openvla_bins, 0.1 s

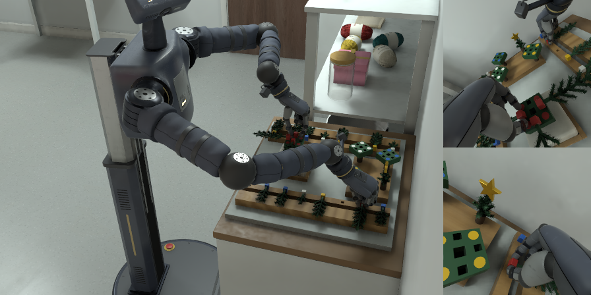R 427 163 1575, 10 74 66, 94 15 -31, 3, tips 15 33 125, 16 59 126, 7 43 74, -10 40 66, -22 39 59. L 247 -51 1735, 3 87 50, -94 -15 30, 9, tips 15 -31 124, 16 -64 125, 6 -45 63, -10 -42 56, -22 -41 51. Base. Camera 1100, -5 -83 -56

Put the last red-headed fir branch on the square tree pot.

128 128 128 128 128 128 1 128 126 127 127 130 127 128 128 128 128 128 128 128 128 128 130 122 125 128 128 128 40 128 128 128 128 128 128 128 126 129 127 127 131 127 127 130 128 128 128
